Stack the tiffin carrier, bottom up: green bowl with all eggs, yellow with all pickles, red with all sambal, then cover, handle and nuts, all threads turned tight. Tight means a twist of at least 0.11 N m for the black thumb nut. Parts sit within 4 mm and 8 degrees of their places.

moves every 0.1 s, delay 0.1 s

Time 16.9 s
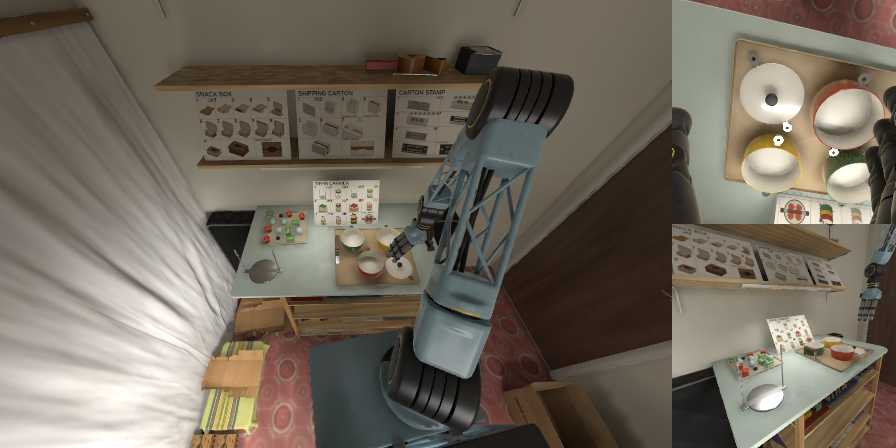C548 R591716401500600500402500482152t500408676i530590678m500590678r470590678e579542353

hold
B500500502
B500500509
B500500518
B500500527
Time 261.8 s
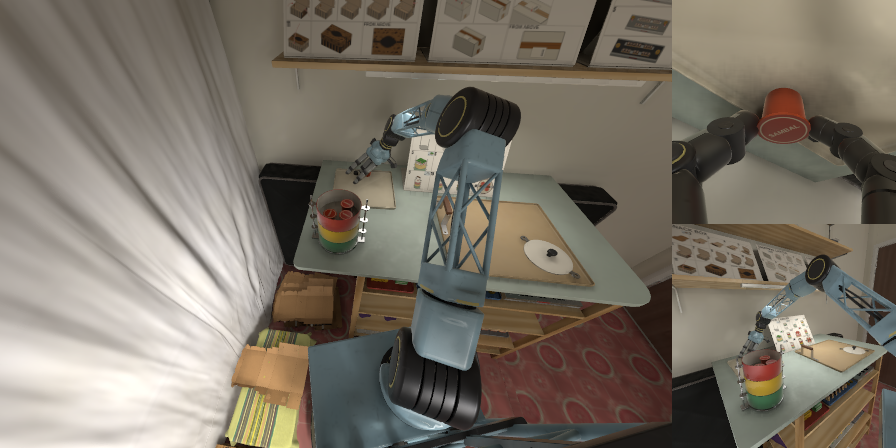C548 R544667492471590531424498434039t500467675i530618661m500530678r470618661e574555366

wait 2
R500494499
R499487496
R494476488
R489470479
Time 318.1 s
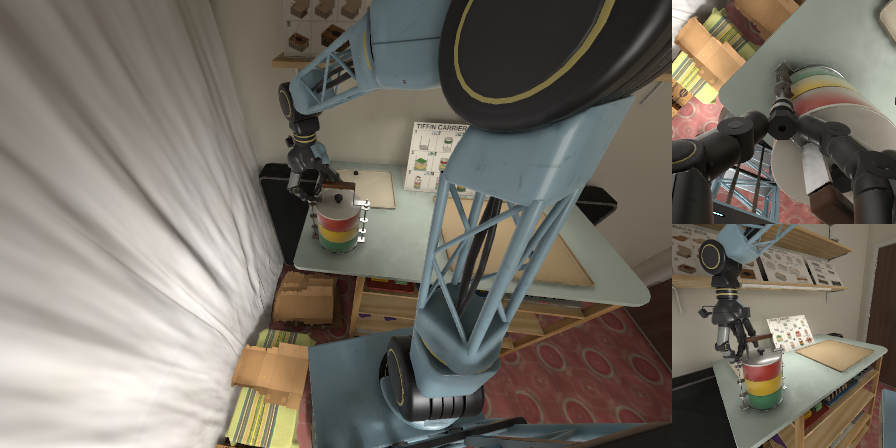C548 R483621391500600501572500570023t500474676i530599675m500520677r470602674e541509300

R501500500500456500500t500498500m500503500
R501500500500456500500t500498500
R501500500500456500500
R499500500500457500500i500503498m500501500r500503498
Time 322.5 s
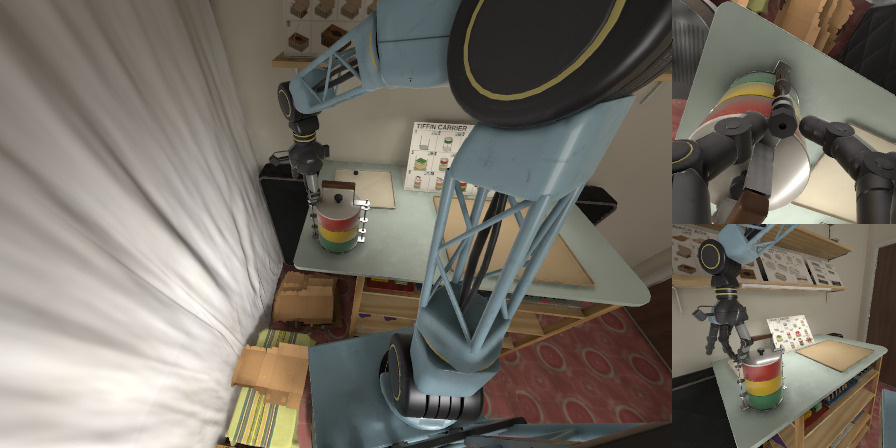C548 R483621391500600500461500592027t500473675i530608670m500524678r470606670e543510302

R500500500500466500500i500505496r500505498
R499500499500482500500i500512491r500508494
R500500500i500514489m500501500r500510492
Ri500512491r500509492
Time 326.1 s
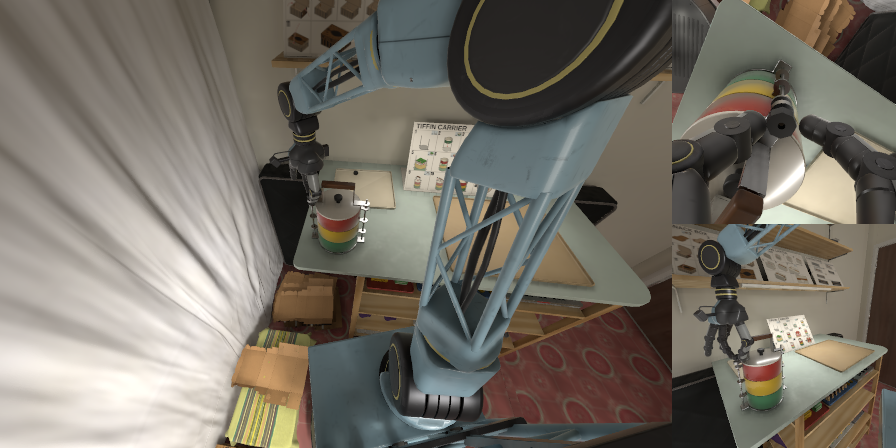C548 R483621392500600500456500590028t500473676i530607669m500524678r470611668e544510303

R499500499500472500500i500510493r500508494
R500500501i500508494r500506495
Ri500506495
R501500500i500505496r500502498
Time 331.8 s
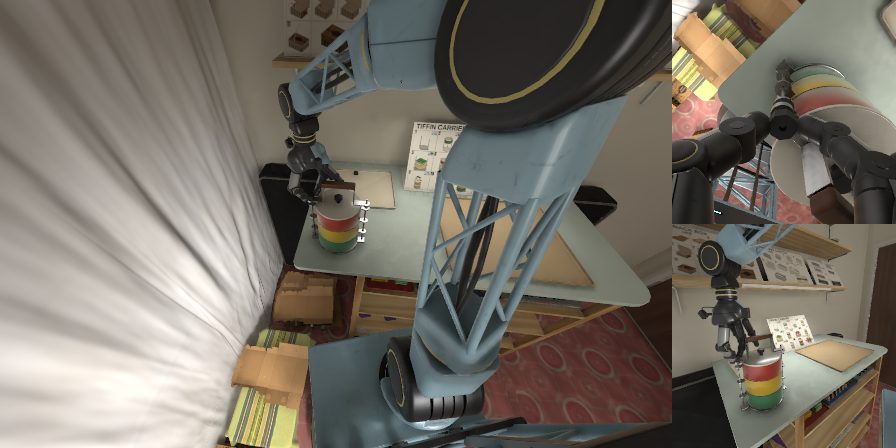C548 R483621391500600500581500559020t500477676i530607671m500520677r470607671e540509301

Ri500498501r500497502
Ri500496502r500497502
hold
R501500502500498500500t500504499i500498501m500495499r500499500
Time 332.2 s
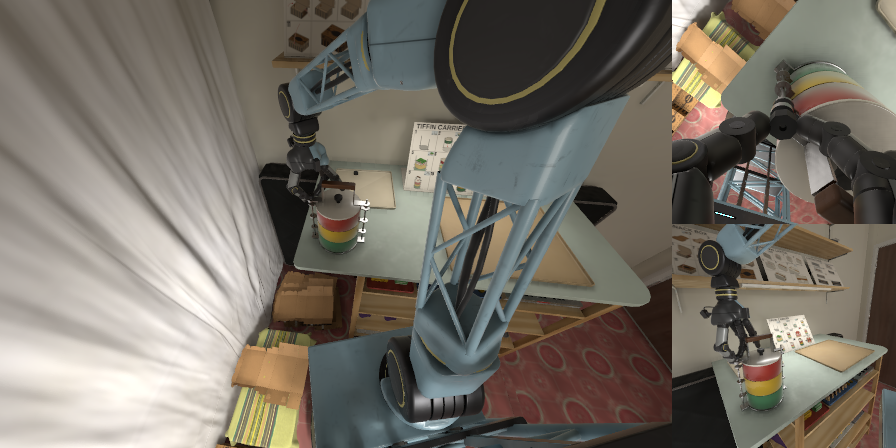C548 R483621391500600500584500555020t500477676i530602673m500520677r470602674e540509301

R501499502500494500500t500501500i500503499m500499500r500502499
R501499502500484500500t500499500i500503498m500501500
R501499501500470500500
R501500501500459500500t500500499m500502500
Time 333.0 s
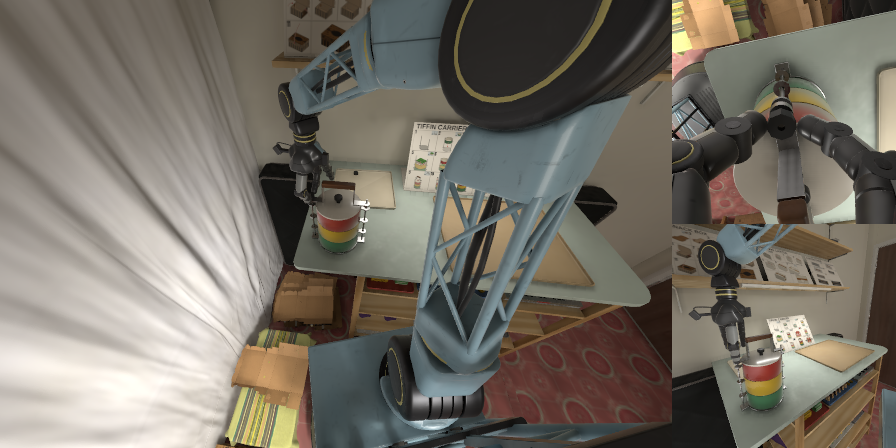C548 R483621392500600500528500596026t500473676i530603672m500522678r470604673e542509301

R500500500500457500500e506501505
R499499500500457500500i500510494m500501500r500508494
R500499500499457500500i500514491r500509494
R499500499499457500500i500514490m500501500r500510493
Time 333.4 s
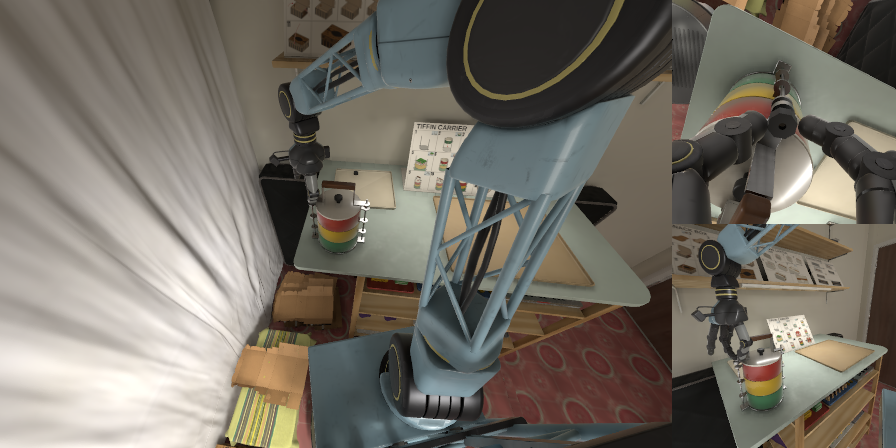C548 R483621392500600501466500594026t500473675i530605671m500523678r470605672e544510302

R499500500500469500500i500509493m500501500r500511491
R501500500500486500500i500507494r500509493
R501500500i500506495r500509493
hold
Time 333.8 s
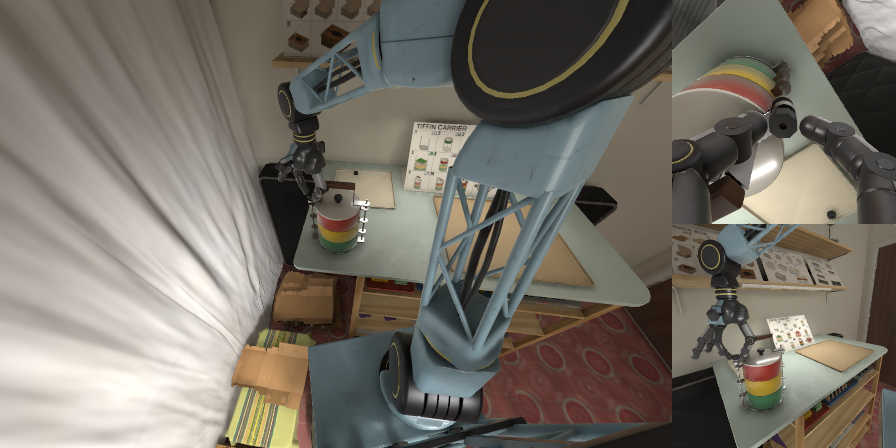C548 R483621392500600500430500571027t500473675i530619661m500524678r470618662e545510303

Ri500503497r500503497
R500500500500504500500t500503500m500497500
R499501501501508500500t500504500m500496500
R499501501501519500500
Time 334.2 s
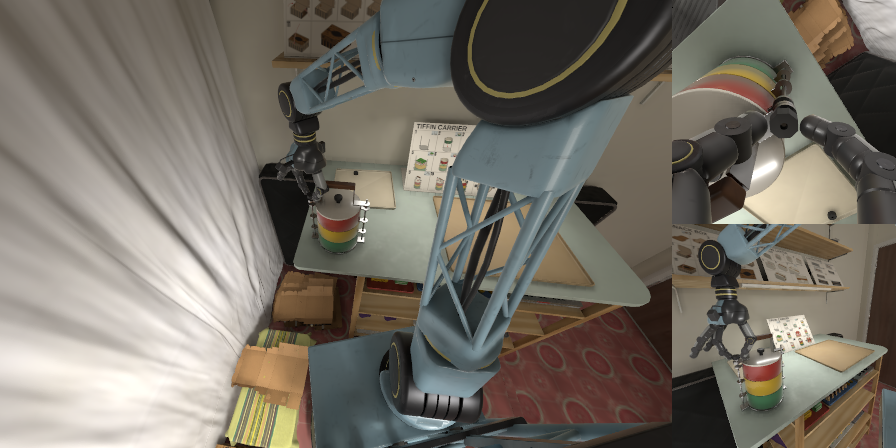C548 R483621392500600500431500572027t500474675i530624657m500524678r470622660e545510303

R500500500500533500500t500499500m500501500
R500500500500541500500t500502499i500499501m500497499r500502498
R499500500500543500500t500505498i500497503m500492497r500499501
R499500500500543500500t500508498i500494505m500489497r500495504
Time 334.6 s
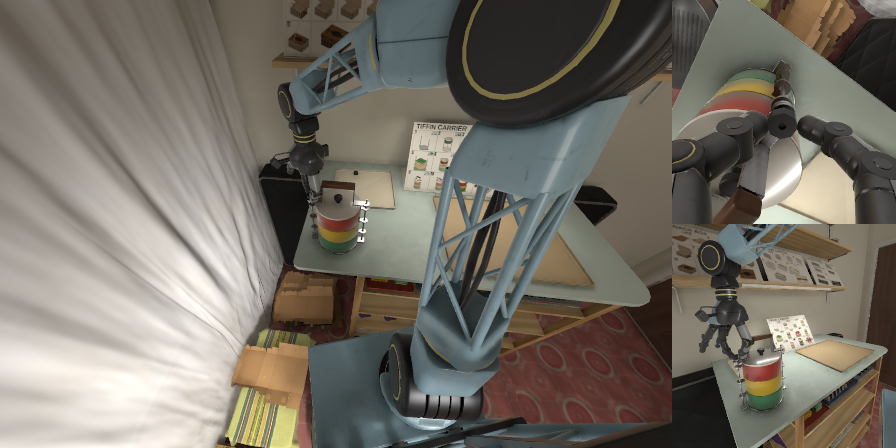C548 R483621392500600500466500594024t500474676i530624657m500522678r470621660e543510303

R499500500500543500500i500492506m500491497r500492506
R499499500501543500500i500492506r500492506
R499499500501543501500t500508498i500492506r500492506
R499500500501543501500i500492505r500492505
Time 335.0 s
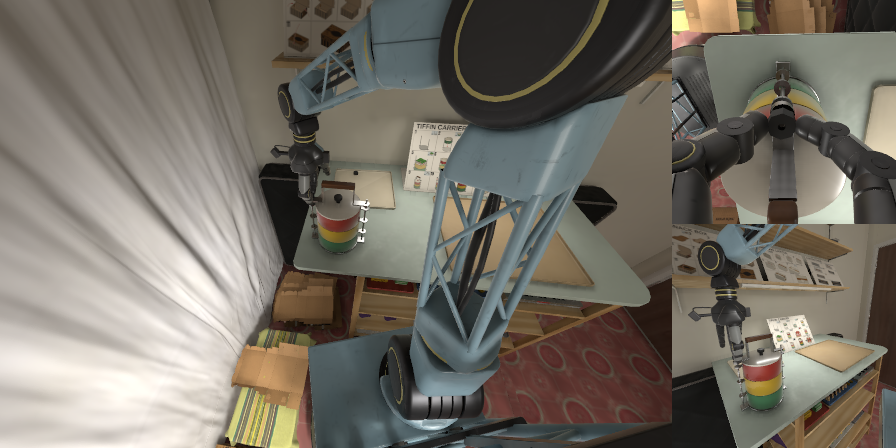C548 R483621392501600500527500596021t500475676i530616663m500519677r470613666e541510302

R499500501500543500500i500492505r500495503
R499500501500542500500i500492505
R499500502500528500500i500494504m500491497r500496502
Ri500494504r500495503
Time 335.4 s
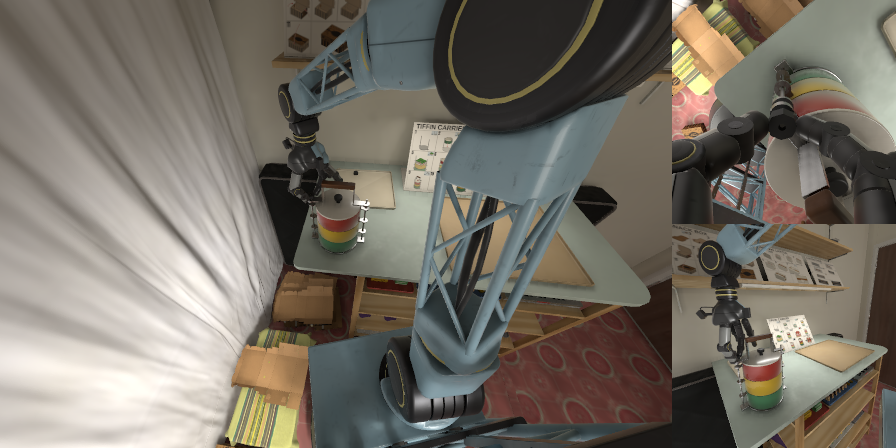C548 R483621391500600500578500563021t500475676i530607669m500520677r470606671e540509301

Ri500493504r500495503
Ri500493504r500496502
Ri500493504
Rt500506498i500496502m500493497r500499500
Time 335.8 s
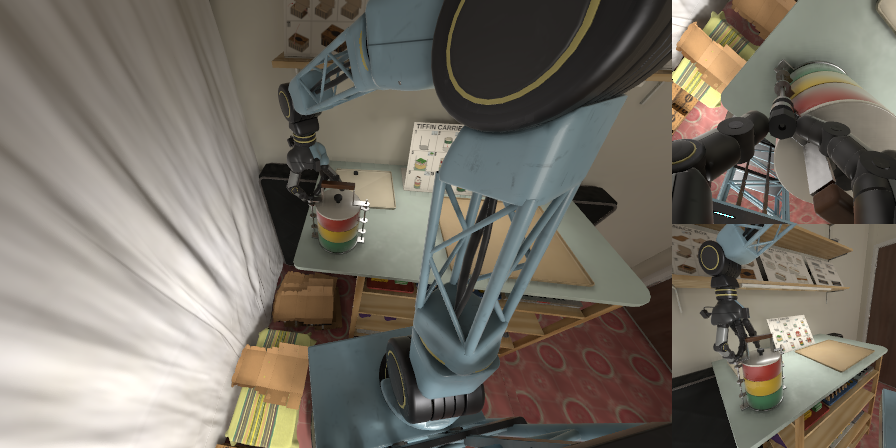C548 R483621391500600500584500555021t500475676i530599674m500520677r470601674e540509301

R500499502501497500500t500502499i500501499m500497499r500501499
R500499502501492500500t500499500i500504498m500501500r500502499
R500499502500478500500
R500500501500465500500m500501500
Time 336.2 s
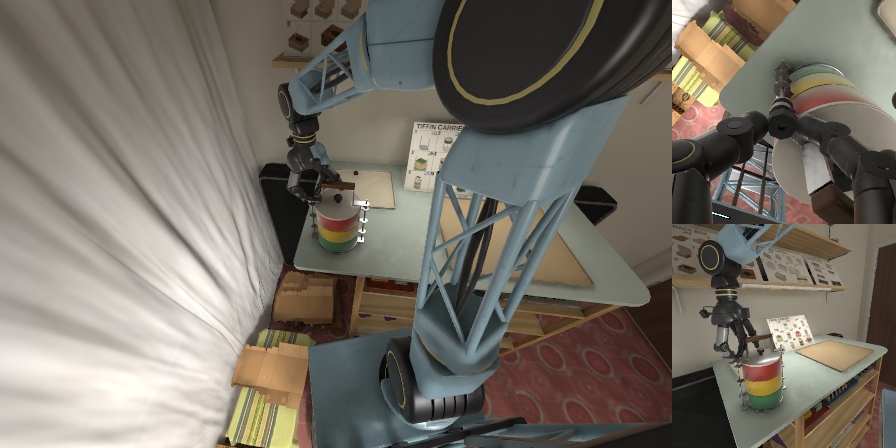C548 R483621392500600501581499559023t500474676i530597675m500520677r470600674e540509300

R500500501500458500500t500499500m500501500e506501504
R500499500500456500500
R501499500500456500500m500501500
R500500500500457500500
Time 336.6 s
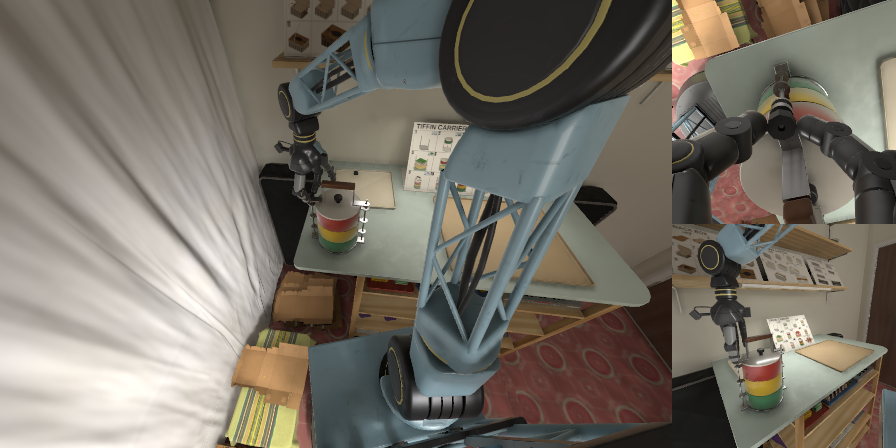C548 R483621392500600501530499595026t500473676i530600674m500521677r470602673e542510301

R500500499500457500500
R500500500500457500500t500501500i500508495m500502500r500507496
R499500500500456500500i500516490r500515490
R500500500500457499500i500518488m500502501r500516489
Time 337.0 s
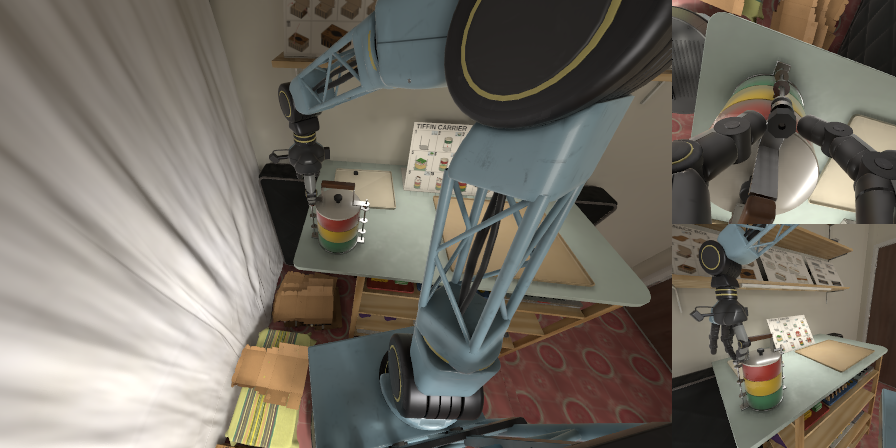C548 R483621392500600501468499595027t500473676i530603672m500522677r470605672e543510302

R500500500500461499500i500516489m500502501r500514489
R500500500500476500500r500509493
Ri500505496r500506495
Ri500502498r500504497
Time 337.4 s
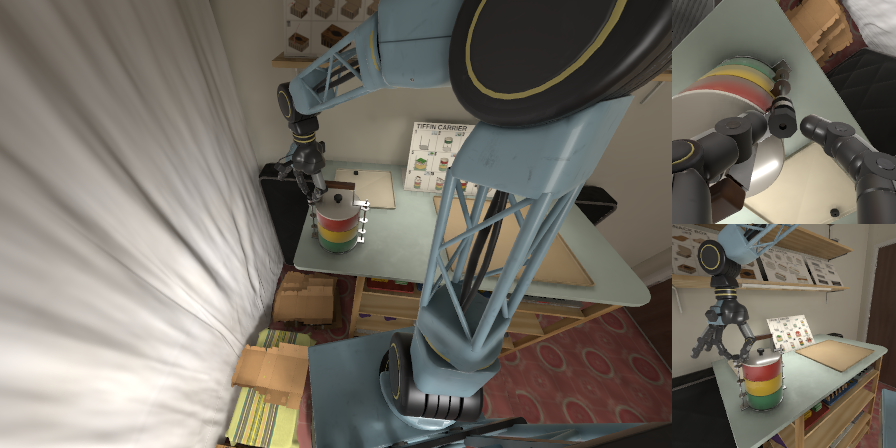C548 R483621392500600501430499571028t500473676i530622659m500524678r470621660e544510303

hold
Rt500502500i500502498m500498500
R500500500499505499500t500505500m500495500
R500500500499512499500m500495500
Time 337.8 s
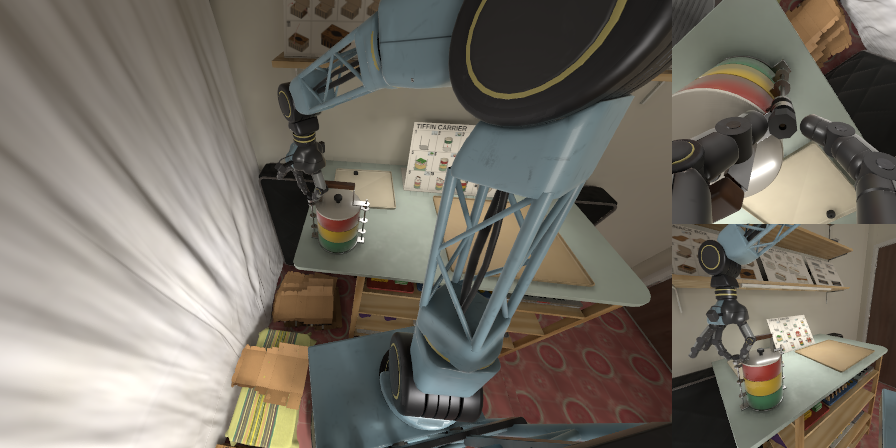C548 R483621392500600501431499572027t500474676i530624657m500524678r470624657e544510303

R500500501499526500500t500501500m500498500
R500500500500538500500t500503499i500498502m500495498r500499501
R500500500500543500500t500506497i500493506m500491496r500495504
R499500500500543500500t500508497m500489496r500492506
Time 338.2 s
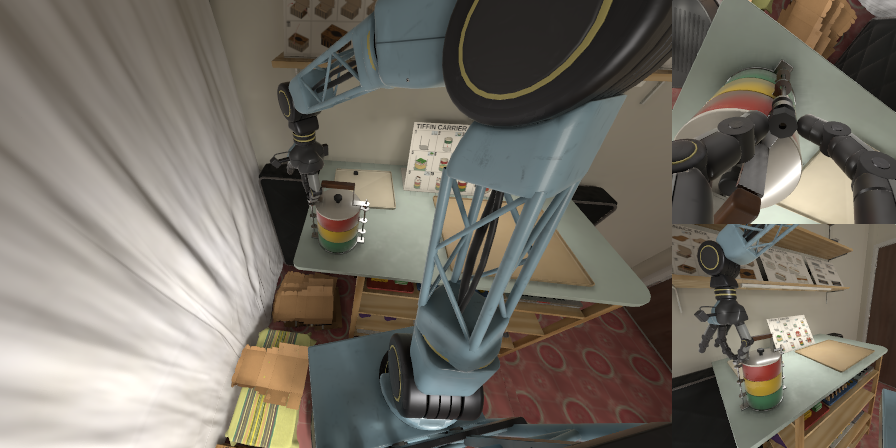C548 R483621392501600499466501594022t500475676i530624658m500521678r470624658e543510303

R499500500501543500500i500492506r500493506
R499500500501543500500t500509498i500492506r500492506
R499499500500543500500t500508498i500492506r500492506e499500499
R499499500500543500500i500492505r500492506
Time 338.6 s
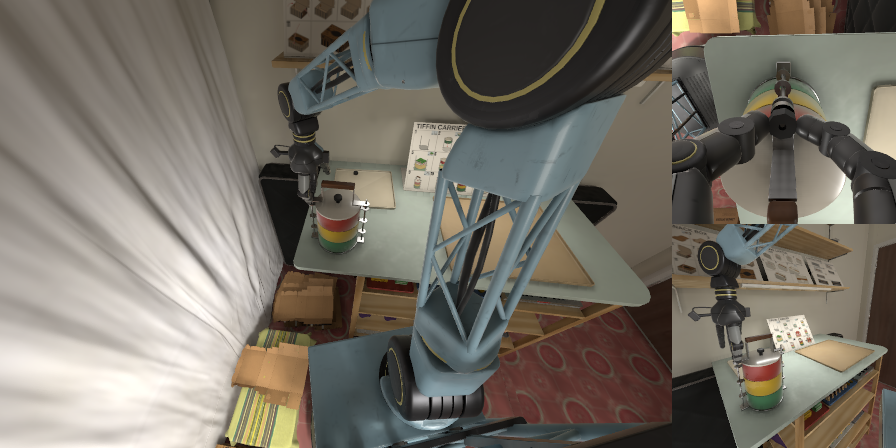C548 R483621392500600500527500596021t500476676i530614665m500520678r470614665e541510302

R499500501501543500500i500492505r500492505
R499500501501543500500t500508497i500492505r500493504
R500500501500535500500i500492505r500497502
R500500502500519500500i500492504r500495502
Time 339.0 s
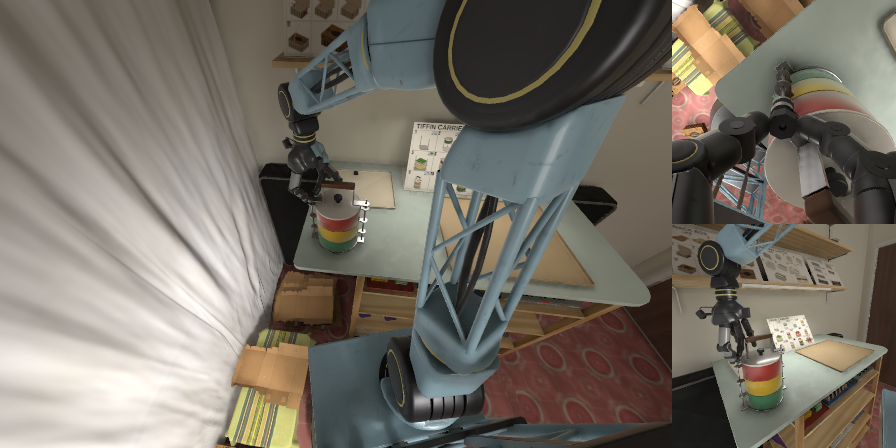C548 R483621391500600499581500559020t500476676i530603672m500520678r470605672e540510301

hold
Ri500495502r500497502
Ri500496502r500495502
R500499502501498500500t500504499i500499501m500494498r500497501
R500499502501494500500t500501500i500502499m500499500r500500499
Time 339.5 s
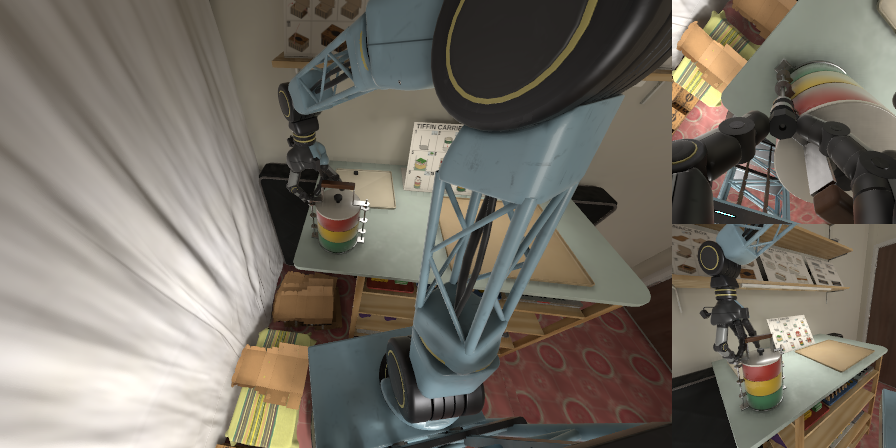C548 R483621392500600499584500555021t500476676i530596676m500520678r470599675e540509301

R500499502501485500500t500499500m500501500r500503498
R500500502500471500500r500503499
R500500501500461500500t500499500m500501500
R501500501500457500500m500502500
